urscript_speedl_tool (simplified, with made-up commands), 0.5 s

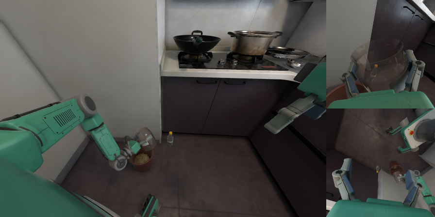R 299 191 172, 0 100 0, -95 0 -31, 116. L -122 606 441, 57 3 82, 74 -46 -49, 106. Base. Head 24 40. Camera 1107, 0 65 76, 100 0 0

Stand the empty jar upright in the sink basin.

right: speedl(in_tool([0.000, 0.000, 0.000, 0.00, 0.00, 0.00]), a=5)
right: rq_move(0)
left: speedl(in_tool([0.226, 0.175, -0.002, -0.50, -0.13, 0.87]), a=5)
left: rq_move(42)
set_base([0.000, 0.000, 0.000])
set_head([0.00, 0.00])
